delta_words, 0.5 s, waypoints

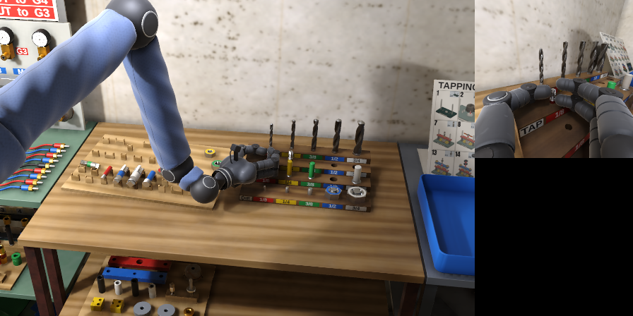R 100 883 1453, 68 1 73, 73 3 -68, 6, tips 0 -16 159, 15 13 160, -15 13 160. Base. Camera 967, 0 53 85, 100 -1 0

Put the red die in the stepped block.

R right 0 open 11t500495499i500506500m500506500
